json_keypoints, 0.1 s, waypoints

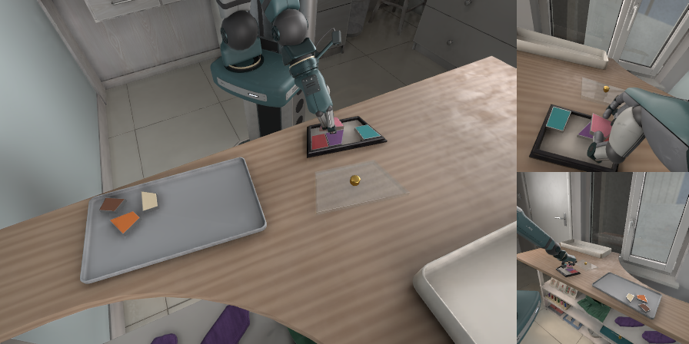R 236 414 51, -24 33 -91, 83 56 -1, 17, tips 17 24 107, 17 68 108, 6 44 67. Base. Camera 735 601 530, -46 -42 -78, -58 81 -9
{"arm": {"points": [264.8, 374.2, 160.4, 220.9, 403.7, 51.1, 251.7, 424.4, 50.6], "thumb": [16.9, 24.0, 106.7], "index": [17.0, 68.5, 108.0], "middle": [6.3, 43.7, 66.6]}, "base": [0.0, 0.0, 0.000]}

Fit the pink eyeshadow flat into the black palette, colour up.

{"arm": {"points": [202.5, 409.3, 134.9, 154.9, 434.2, 26.3, 179.2, 456.6, 25.8], "thumb": [16.6, 25.9, 105.5], "index": [17.9, 64.8, 106.3], "middle": [6.3, 43.7, 67.4]}, "base": [0.1, 0.0, 0.000]}
